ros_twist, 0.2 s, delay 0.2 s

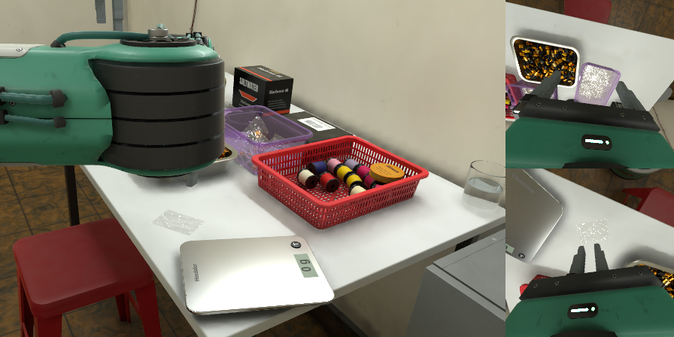R 598 -140 96, 0 -1 -100, -50 87 0, 18. L 621 309 285, 0 0 -100, 0 100 0, 110. Camera 271 -789 470, 53 73 -43, 83 -55 8

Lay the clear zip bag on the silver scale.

right_twist: {linear: {x: 0.003, y: 0.004, z: -0.031}, angular: {x: 0.03, y: 0.00, z: 0.02}}
right_gripper: {position: 0.018}
left_twist: {linear: {x: 0.000, y: 0.000, z: 0.000}, angular: {x: 0.00, y: 0.00, z: 0.00}}
left_gripper: {position: 0.110}
